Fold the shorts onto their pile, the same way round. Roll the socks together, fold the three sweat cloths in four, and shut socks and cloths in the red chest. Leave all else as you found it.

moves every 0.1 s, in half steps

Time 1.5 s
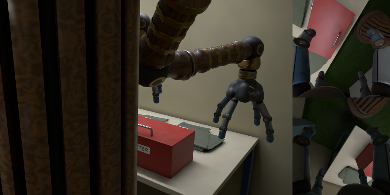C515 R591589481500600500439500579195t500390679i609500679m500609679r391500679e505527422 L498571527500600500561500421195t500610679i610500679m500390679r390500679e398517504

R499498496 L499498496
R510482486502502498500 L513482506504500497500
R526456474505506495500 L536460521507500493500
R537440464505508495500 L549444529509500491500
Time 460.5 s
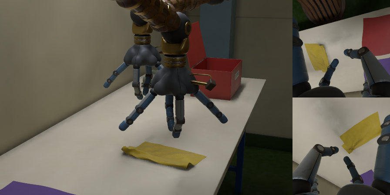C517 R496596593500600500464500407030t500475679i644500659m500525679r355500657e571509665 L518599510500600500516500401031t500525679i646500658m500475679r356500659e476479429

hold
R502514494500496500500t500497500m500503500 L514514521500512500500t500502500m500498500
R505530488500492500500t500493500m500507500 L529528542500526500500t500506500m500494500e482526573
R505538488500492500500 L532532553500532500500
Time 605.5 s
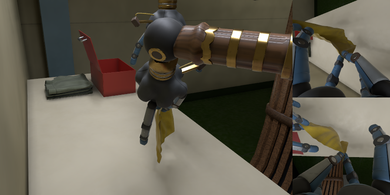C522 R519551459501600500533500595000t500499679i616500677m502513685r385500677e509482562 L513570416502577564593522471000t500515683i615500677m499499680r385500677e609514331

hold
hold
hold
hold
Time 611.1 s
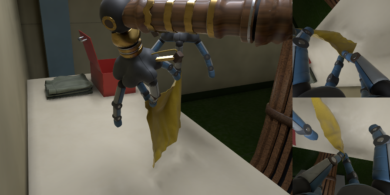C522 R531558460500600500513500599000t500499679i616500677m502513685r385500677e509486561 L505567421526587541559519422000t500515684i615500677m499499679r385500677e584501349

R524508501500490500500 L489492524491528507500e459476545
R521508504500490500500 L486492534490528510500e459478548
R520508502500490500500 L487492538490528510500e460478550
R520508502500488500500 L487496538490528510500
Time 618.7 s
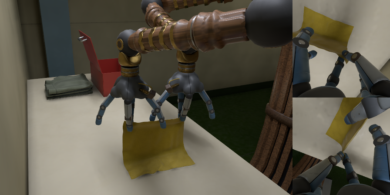C522 R538603462501600500487500599000t500499679i616500677m503513685r385500677e511507558 L490603447501600500492500400000t500517684i615500677m499501678r385500677e566506379

R492528532 L492528529
R492526529 L492526529
R498516517 L497514518
hold
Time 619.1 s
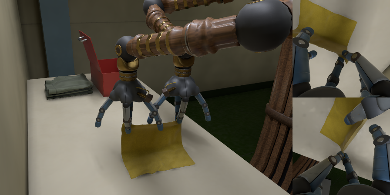C522 R537608468501600500487500599000t500499679i616500677m503513685r385500677e513509564 L488607452501600500492500400000t500517684i615500677m499501678r385500677e565510386

hold
R503498498
hold
hold
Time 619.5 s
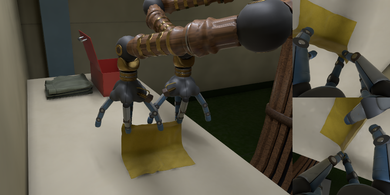C522 R537608467500600500487500599000t500499679i616500677m503513685r385500677e513509564 L488607452500600500492500400000t500517684i615500677m499501678r385500677e565510385

hold
hold
hold
hold
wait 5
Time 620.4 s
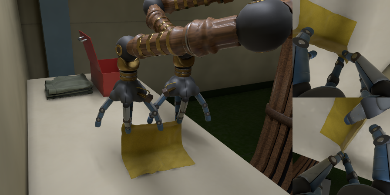C522 R537608467500600500487500599000t500499679i616500677m503513685r385500677e513509564 L488607452500600500492500400000t500517684i615500677m499501679r385500677e565510385

R507506489504500502500 L507506487503500500500e504502492
R511512478508500501500 L510512474507500499500
R516516472510500500500 L512514467510502500500
R516516472510500503500 L513512469510502500500
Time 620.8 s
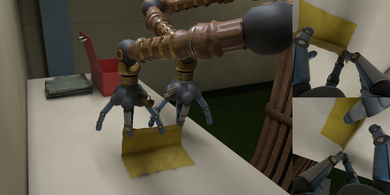C522 R538610464500600505488495599000t500499679i616500677m503513685r385500677e511511556 L490610448501600505492505400000t500517684i615500677m499501679r385500677e567511380

R513514474510500503500 L512512470508500501500
R513514477508500501500 L513514472510500500500
R513520477511500501500 L512518473512500498500
R514526476512500503500 L512522473513500500500
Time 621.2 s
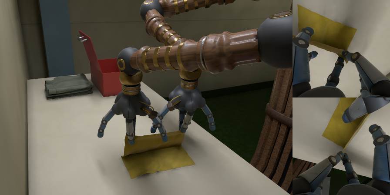C522 R540614459499599512488488598000t500499679i616500677m502513685r385500677e509513544 L492613442501599512492512401000t500517684i615500677m499501679r385500677e572516372

R516528475514500502500 L512524470513500500500e523524474
R516528475514500502500 L512524470514500499500e523524477
R513526474514500502500 L510524471514500499500
R513526477514500502500 L512526473513500500500
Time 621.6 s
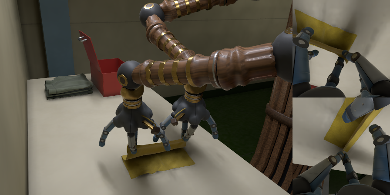C522 R542621454498597523488477597000t500499679i616500677m502513685r385500677e510517530 L494619436502597523492523403000t500517684i615500677m499501679r385500677e578521366

R512526480512500503500 L508524475511500501500
R510524484510500503500 L508522478510500500500
R510524484508500501500 L508520481510500500500
R509524485510500500500 L506522482510500500500
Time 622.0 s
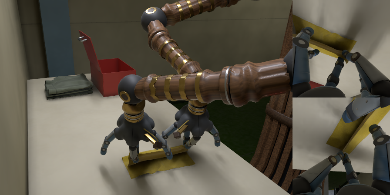C522 R544626450496595531488469594000t500499679i616500677m502513685r385500677e512521518 L496625432503595531492531405000t500517684i615500677m499501679r385500677e583527363

R510522487511500501500 L506522482510500500500
R512522486510500503500 L507522479510500500500
R512524486510500503500 L508522481510500500500
R510522487508500501500 L506520482510500500500
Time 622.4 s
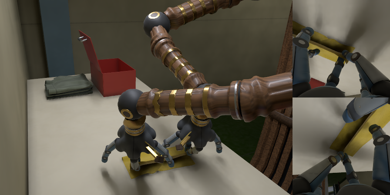C522 R545632447495592538489461592000t500499679i616500677m503513685r385500677e515525509 L497630428504592538492538408000t500517684i615500677m499501679r385500677e587533361

R507514492506500501500 L504510489
hold
hold
hold
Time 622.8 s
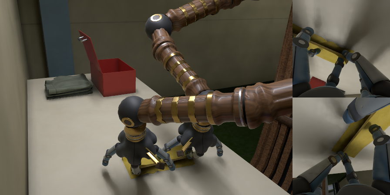C522 R546633445495591541489459591000t500499679i616500677m503513685r385500677e516526505 L498632426504591540492541409000t500517684i615500677m499501679r385500677e588534361

R504496499t500517489i503500499m497461476r497500499 L502494499t500469481i503500499m501527481r497500499
R505494496t500502495i514500493m497480486r485500492 L502492493t500484489i514500493m501508493r488500494e497492500
R507492492t500483499i517500491m497503494r478500487 L503492490t500503496i520500489m501484500r477500487e500492497
R507492489t500477500i521500487m497511496r476500484 L504490489t500506495i522500486m501475500r478500487e500496497
